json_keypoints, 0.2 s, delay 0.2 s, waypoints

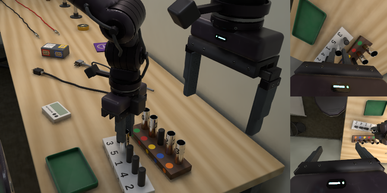R 438 68 284, 0 0 -100, 0 100 0, 110. L 433 309 73, 0 0 -100, 93 36 0, 21. Camera 129 -149 510, 53 67 -52, 80 -60 4
{"right": {"points": [438.3, 68.8, 404.1, 438.2, 3.5, 284.3, 438.1, 133.5, 283.9]}, "left": {"points": [432.9, 309.3, 193.3, 451.8, 316.7, 73.3, 413.6, 301.9, 73.3]}}

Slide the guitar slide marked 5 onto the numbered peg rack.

{"right": {"points": [438.6, 69.1, 404.0, 438.5, 3.9, 284.1, 438.4, 133.9, 283.9]}, "left": {"points": [432.4, 309.7, 192.5, 462.9, 321.3, 72.4, 401.5, 297.2, 72.6]}}
